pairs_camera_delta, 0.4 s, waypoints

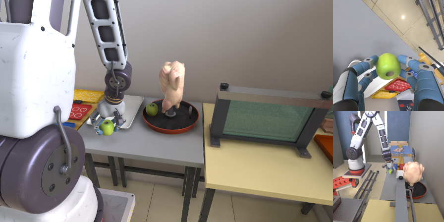R -233 60 723, -36 67 65, -80 14 -59, 41, tips 19 -29 146, 18 28 146, -18 30 146, -18 -30 146. Base. Camera 520, 3 -84 -55

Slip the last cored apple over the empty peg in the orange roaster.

position x=+79 y=-116 z=-34 rotation rx=+12.1 ry=-5.7 rz=-2.2 grip=-15 thumb thumb_x=+0 thumb_y=+9 thumb_z=-2 index index_x=+0 index_y=-13 index_z=-3 middle middle_x=+0 middle_y=-14 middle_z=-4 ring ring_x=+0 ring_y=+14 ring_z=-4 | base forward=+0 left=+0 turn_left=+0.0
